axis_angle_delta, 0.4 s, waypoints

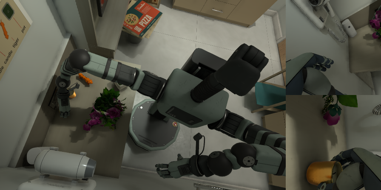R 323 -587 47, 31 -29 -91, 70 72 1, 41, tips 13 12 104, 18 66 105, 4 65 105, -11 59 102. L 339 -2 357, -11 -13 -99, -77 64 0, 81, tips 13 10 103, 18 -89 104, 3 -89 105, -11 -90 102. Base. Camera 391 -196 1007, -37 -2 -93, -42 90 14

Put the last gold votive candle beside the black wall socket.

right position: 0.0 0.0 -0.6; rotation: -0.98 0.21 0.07 0.1; gripper: 2.7; thumb: 0.2 2.3 -0.4; index: -0.1 -1.5 -0.3; middle: 0.0 -0.8 -0.2; ring: 0.0 0.0 0.0
left position: 0.0 0.0 0.0; rotation: -1.00 0.05 -0.03 0.1
base: 0.1 0.0 0.0
